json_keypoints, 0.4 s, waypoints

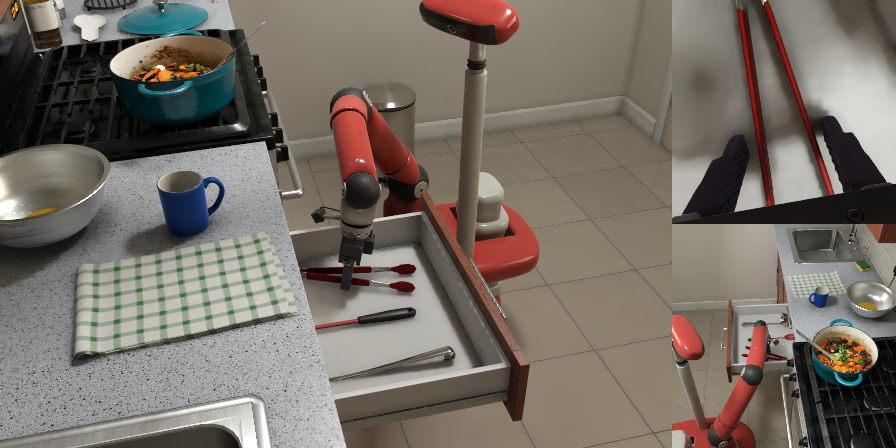R 332 451 640, 16 -5 -99, -33 -94 0, 59. Camera 564 1701 1645, -14 -81 -56, -98 20 -5
{"arm": {"points": [312.7, 457.2, 758.1, 344.9, 488.2, 639.9, 319.0, 413.8, 639.6]}}

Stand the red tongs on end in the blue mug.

{"arm": {"points": [314.1, 456.5, 756.3, 339.5, 468.7, 638.1, 327.1, 432.0, 637.9]}}
